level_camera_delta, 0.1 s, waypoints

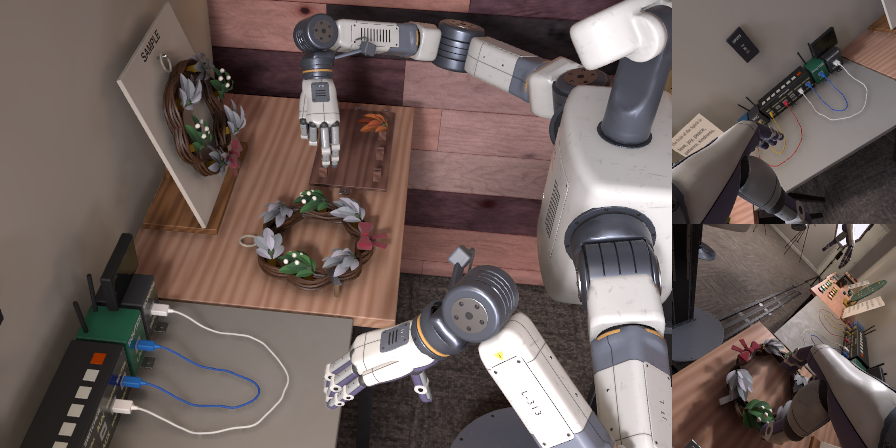R -6 953 1315, 1 100 1, 9 1 -100, 79, tips 15 0 125, 24 93 125, 6 94 125, -10 40 66, -22 39 59. L 67 857 648, 0 100 0, 99 0 -12, 96, tips 15 12 123, 21 -106 124, 4 -106 125, -13 -107 122, -28 -104 102. Base. Camera 1141, 1 66 75, 100 -1 0

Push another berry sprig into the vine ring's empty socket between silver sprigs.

done
